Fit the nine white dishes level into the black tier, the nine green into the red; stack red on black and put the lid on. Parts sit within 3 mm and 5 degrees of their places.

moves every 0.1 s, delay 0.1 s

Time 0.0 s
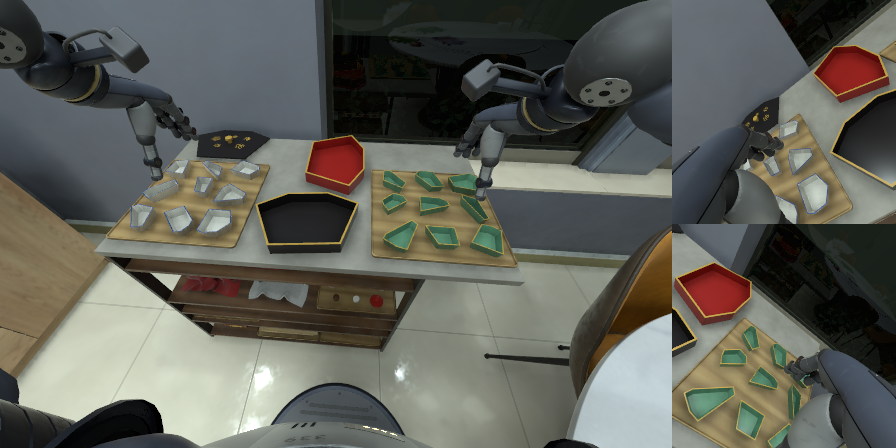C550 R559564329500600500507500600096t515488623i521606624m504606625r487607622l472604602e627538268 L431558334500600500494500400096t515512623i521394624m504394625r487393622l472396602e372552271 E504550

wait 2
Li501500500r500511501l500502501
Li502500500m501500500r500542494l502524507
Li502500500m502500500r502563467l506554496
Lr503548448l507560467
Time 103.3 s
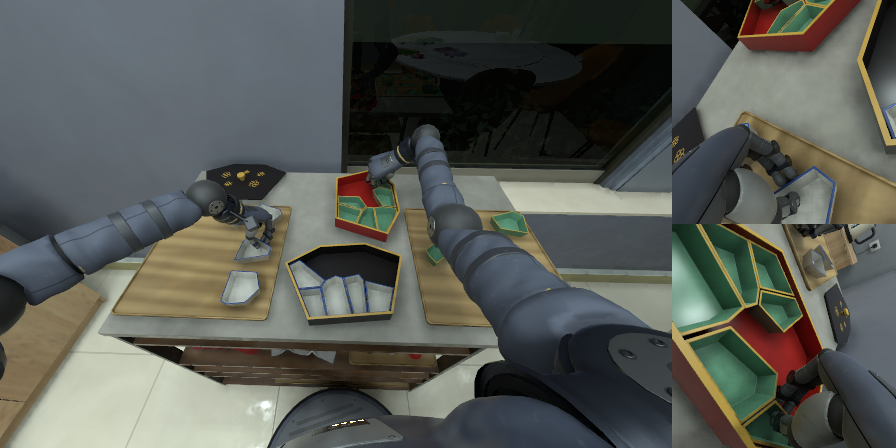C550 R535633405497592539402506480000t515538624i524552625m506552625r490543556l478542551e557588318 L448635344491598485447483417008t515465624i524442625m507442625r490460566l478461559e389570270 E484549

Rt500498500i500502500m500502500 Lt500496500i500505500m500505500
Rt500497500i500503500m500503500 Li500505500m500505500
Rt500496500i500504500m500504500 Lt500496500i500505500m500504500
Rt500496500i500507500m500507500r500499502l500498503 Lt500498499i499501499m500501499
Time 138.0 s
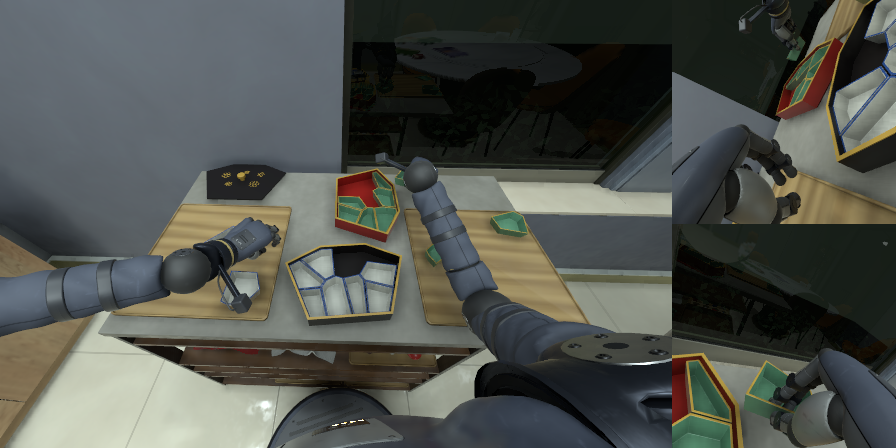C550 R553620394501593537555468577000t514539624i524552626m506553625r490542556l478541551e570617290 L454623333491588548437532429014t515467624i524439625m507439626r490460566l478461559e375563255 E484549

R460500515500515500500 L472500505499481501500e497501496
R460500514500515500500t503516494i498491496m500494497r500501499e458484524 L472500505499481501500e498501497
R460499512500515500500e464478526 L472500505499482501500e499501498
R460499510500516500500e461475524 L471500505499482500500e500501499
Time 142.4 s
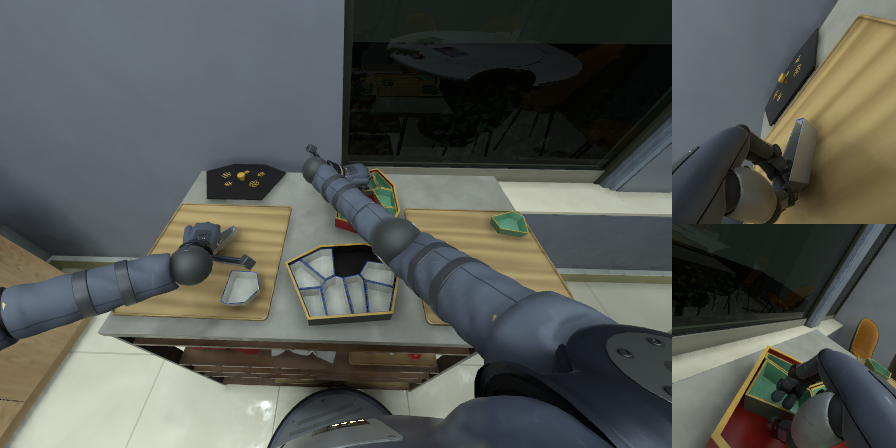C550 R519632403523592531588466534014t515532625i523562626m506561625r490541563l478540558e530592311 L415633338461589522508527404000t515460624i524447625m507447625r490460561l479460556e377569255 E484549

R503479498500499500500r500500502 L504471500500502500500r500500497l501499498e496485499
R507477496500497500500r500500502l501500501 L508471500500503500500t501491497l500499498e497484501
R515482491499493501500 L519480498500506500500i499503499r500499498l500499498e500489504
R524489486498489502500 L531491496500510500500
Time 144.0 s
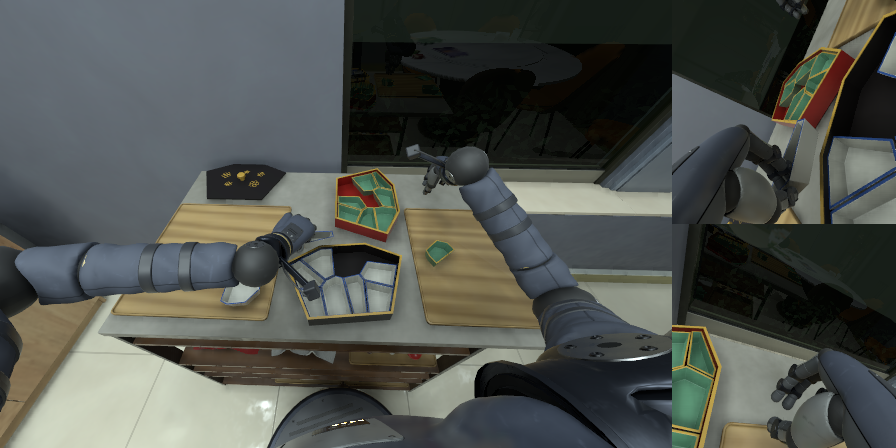C550 R569609372489598519532485593014t515532625i523562626m506561625r490541566l478539559e607603280 L484621334486589543439527425000t515461624i523447625m507447625r490457555l478458551e398566278 E484549

R536489478495482501500 L549500495500516499500e526499517
R535489478496482501500 L549499496500516499500
R530490482497484500500 L549499496500516500500t501489496i499504498m499506497
R522492486497488500500 L547500496500516500500t501488496i499505498
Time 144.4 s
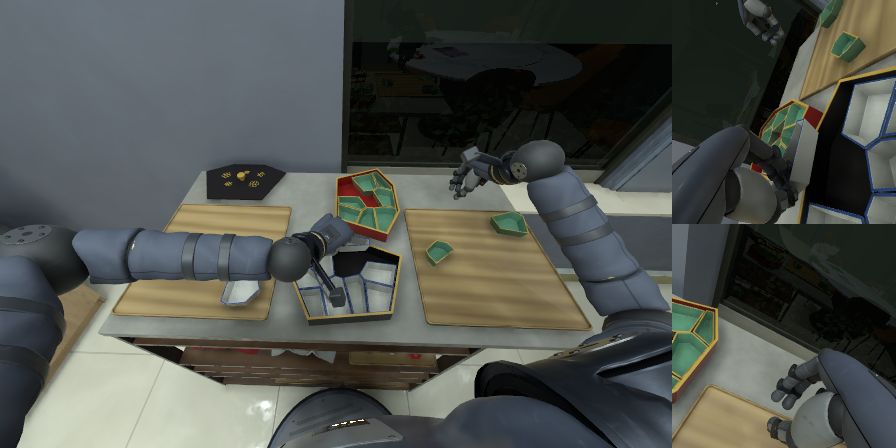C550 R583605363485598510507490599014t515532625i523562626m506561625r490541566l478539559e620595268 L506621332497589545423527442000t515461624i523447625m506447625r490457555l478458551e410566286 E484549

R512496493498494500500 L540501497500514499500t501487495m499507496e524496511
L530502498500511499500e519496508
L516501499t501487496e510499504
Lt501490497m500505498e502500501
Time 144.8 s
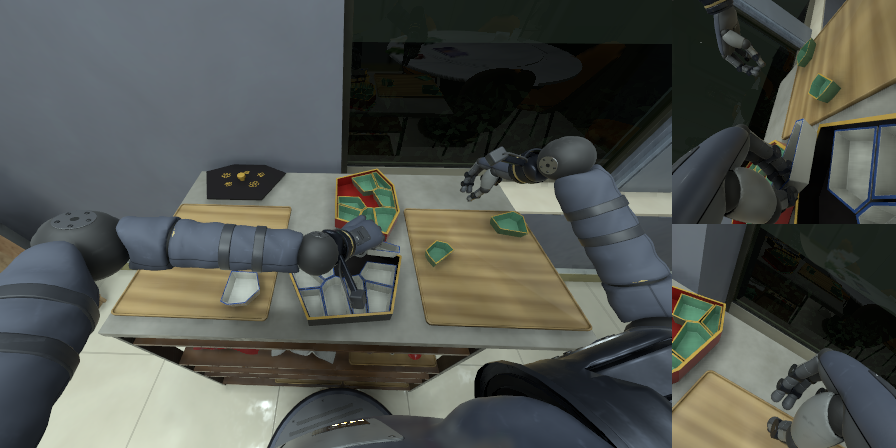C550 R586604361485598508501492600014t515532625i523562626m506561625r490541566l478539559e621594266 L520622331505589545415527455000t515460624i523447625m506447625r490457555l478458551e419565290 E484549

Lt500492498i499503499
hold
L500501500t500491497
L499506499501502499500
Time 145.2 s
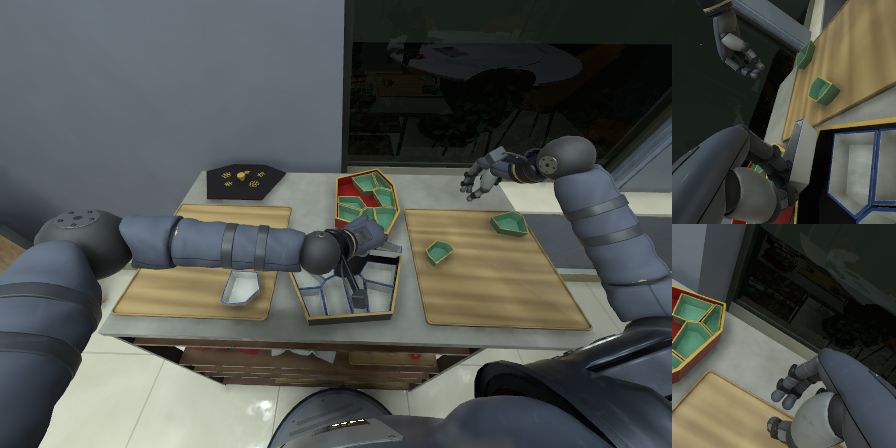C550 R586604361485599508501492600014t515532625i523562626m506561625r490541566l478539559e621594266 L520622331505589545415527455000t515461624i523446625m506447625r490457555l478458551e419565290 E484549

L498512499501503498500
L497517499
L499518499
L500517500
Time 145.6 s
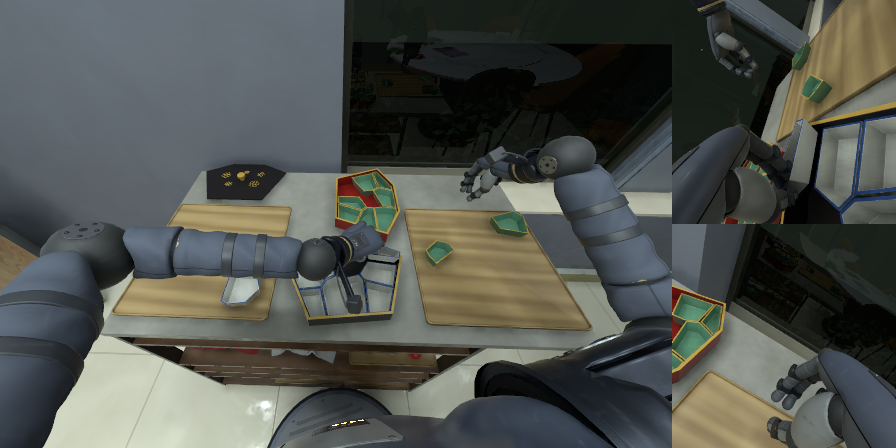C550 R586604361485599508501492600014t515532625i523562626m506561625r490541566l478539559e621593266 L519629331507589545414529457000t515460624i523446625m506447625r490457555l478458551e418571288 E484549

L501515500
R500500499 L501511500
L501508500
L500505501
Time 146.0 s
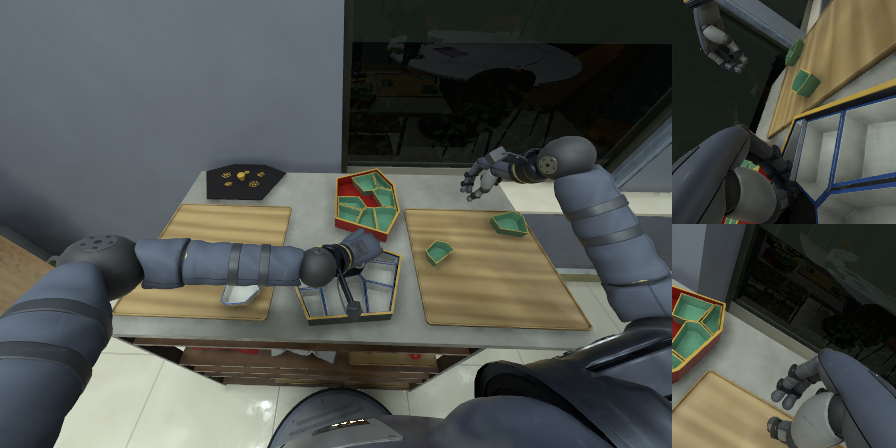C550 R586604361485599508501492600014t515532625i523562626m506561625r490541566l478539559e621594266 L520634331507589545414529457000t515460624i523446625m506447625r490457555l478458551e418575287 E484549

L500503500t500494498i500503499m499504498
R500500500 Lt500498499i500501499m500501499
Lt500501500i500499500m500499500
Lt500502500i500498500m500498500
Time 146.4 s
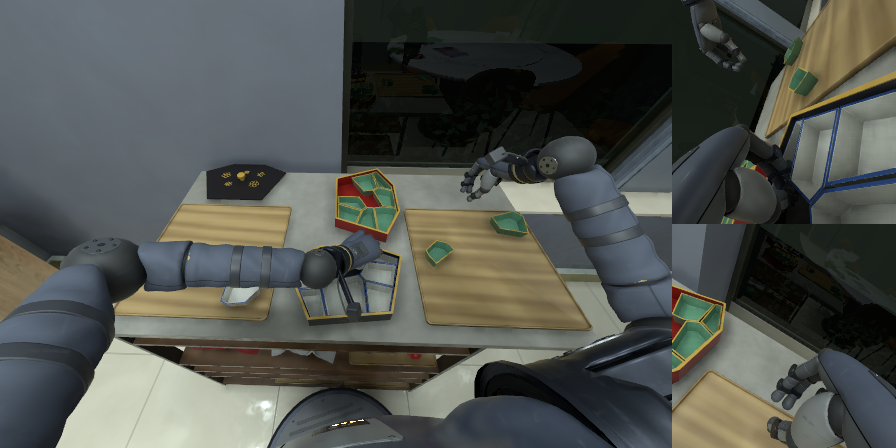C550 R586604361485599508501492600014t515532625i523562626m506561625r490541566l478539559e621594266 L520635331507589545414529457001t515462624i523446625m506446625r490457555l478458551e419576287 E484549

Lt500503500i500496500m500497500
Lt500504500i500495500m500496500
L500500500t500504500i500495500m500494500r500502504l500501504
Lr500501503l500501503
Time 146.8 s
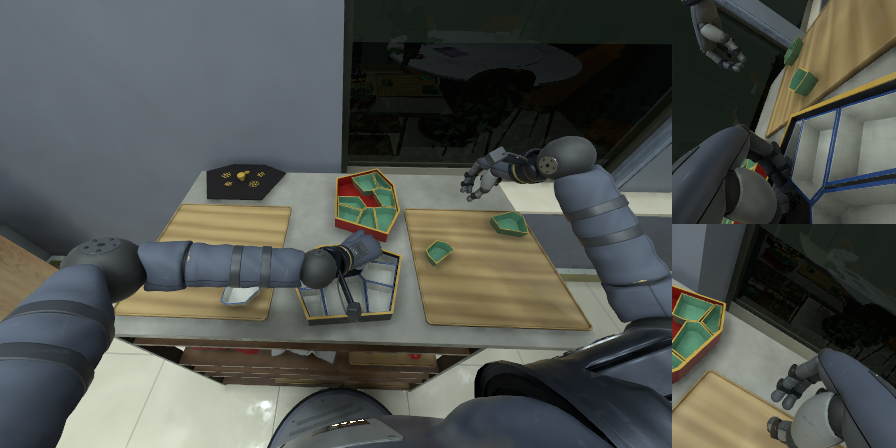C550 R586604361485599508501492600014t515532625i523562626m506561625r490541566l478539559e621594266 L520635331507589545414529457010t515466624i523441625m506441625r490458557l478459552e419576287 E484549

Lt500502500r500502506l501502505
Ll500500503
R499501499 L500498500l500500503
R495508493497503498500 L500491500r500500502l500500502e500491503
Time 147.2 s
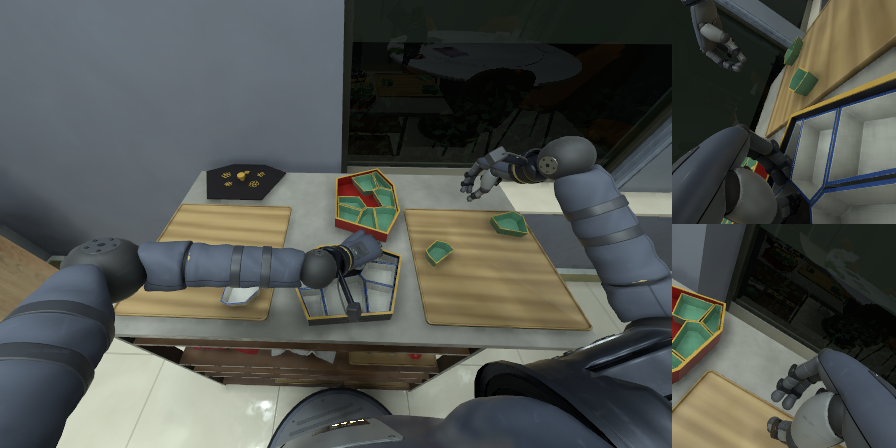C550 R586604361485599508501492600014t515532625i523562626m506561625r490541566l478539559e621594266 L520635331507589545414529457014t515467624i523439625m506438625r490460562l478460556e419576287 E484549

R489516487494507496500 L500484500r500500502e499485504
R485522482492509496500 L497479498499500500500r500500502l500500501e496480504
R483526479491510496500 L492477498498500501500r500500502l500500501
R482528478490511495500 L482480496495501502500r500500502
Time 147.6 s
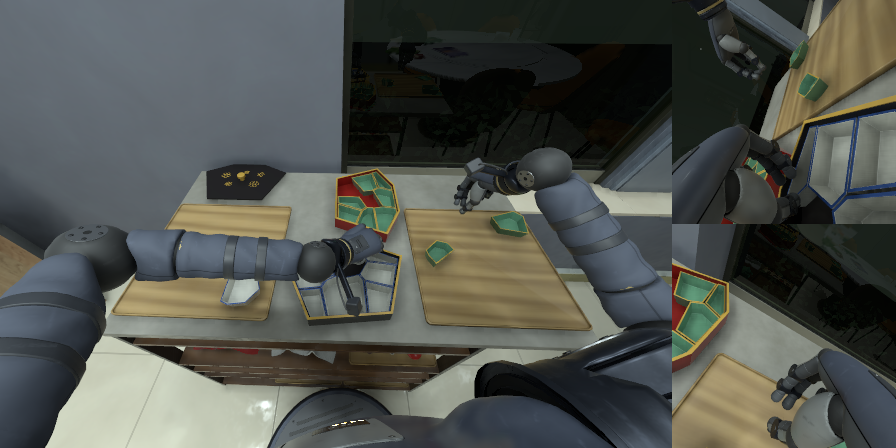C550 R581613353491600498514503599014t515532625i523562626m506561625r490541566l478539559e620595266 L518626331507589544414528457014t515468624i523439625m506438625r490460565l478460558e417567289 E484549

R483527479490511495500 L471486493491502503500
R485523482491509497500 L461493491488502504500l501501501
R488517486493507498500e497504503 L456497489486502505500e477452491
R494509492e494507502 L454499488486503506500e483446489
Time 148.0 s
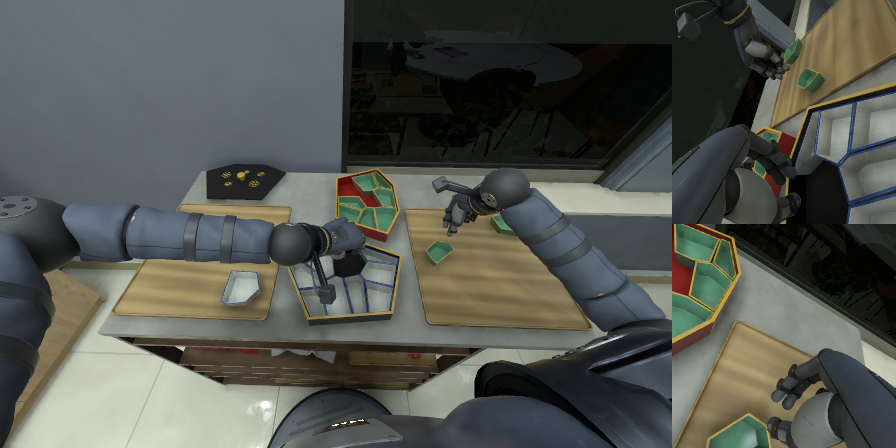C550 R575623345495599487528514595014t515532625i523562626m506561625r490541566l478539559e618597268 L503623326503596529412516456014t515468624i523439625m506438625r490460566l479461559e407550286 E484549

R499503497e496505500 L455500488486503506500
Re499501500 L459500489487503506500
L463499492488502505500e504453490
L463499493489501505500e492478488
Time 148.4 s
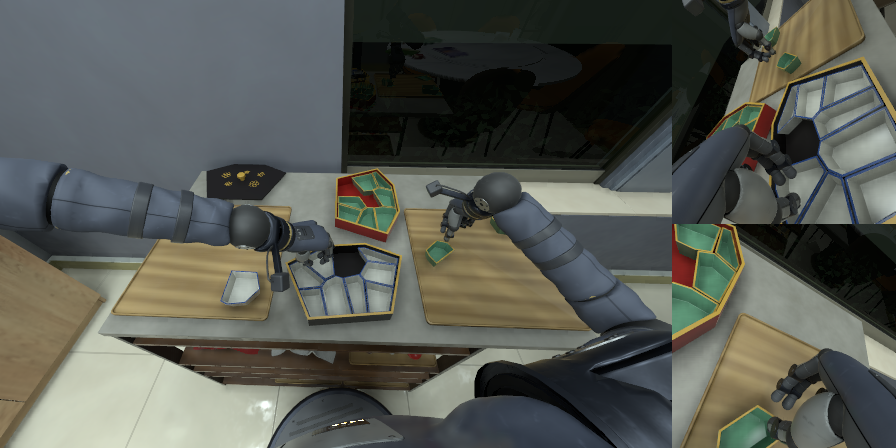C550 R574624344495599486529515595014t515532625i523562626m506561625r490541566l478539559e617598268 L484622321496599511409501458014t515468624i523439625m506438625r490460566l479461559e404529281 E484549

L458500492488501506500e472506483
L455501488486503507500e467519482
L454501487485504506500e471517482
L458500488486503506500
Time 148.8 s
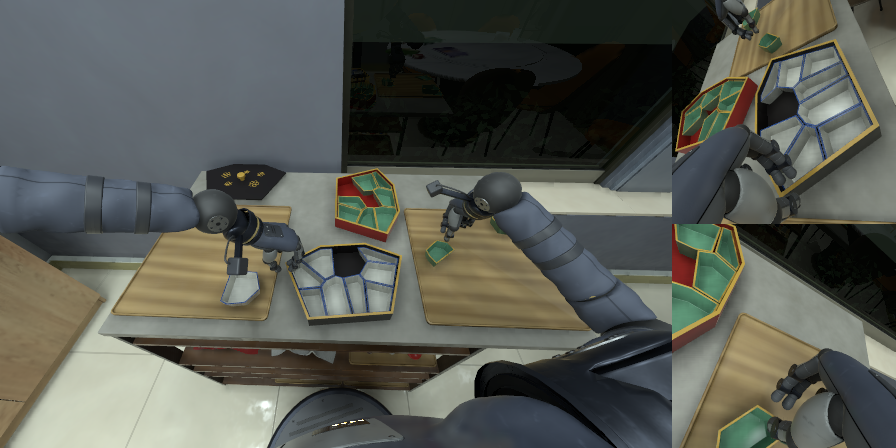C550 R574624344495599486529515595014t515532625i523562626m506561625r490541566l478539559e618598267 L465622316487599492409485462014t515468624i523439625m506438625r490460566l479461559e392533273 E484549

L465502490489502506500
L475503493492502505500
L488502497
L497500500
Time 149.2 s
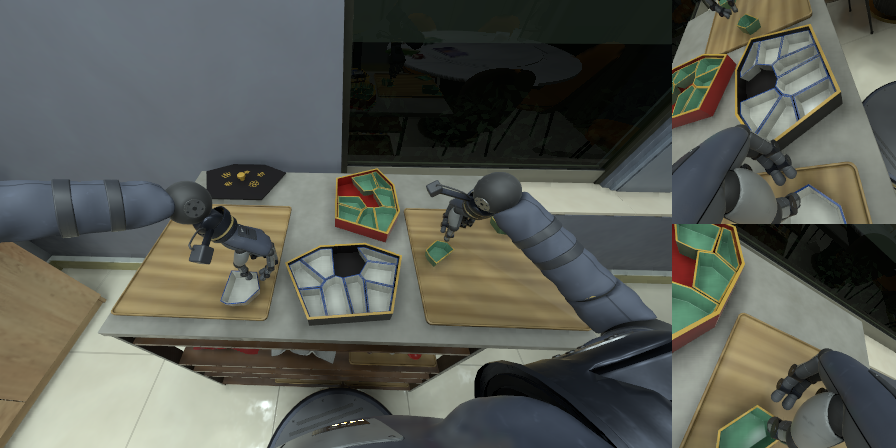C550 R574624344495599486529515595014t515532625i523562626m506561625r490541566l478539559e617598267 L454623312481596481409476467014t515468624i523439625m506438625r490460566l479461559e387535269 E484549

hold
hold
L500500500
hold
R499503500
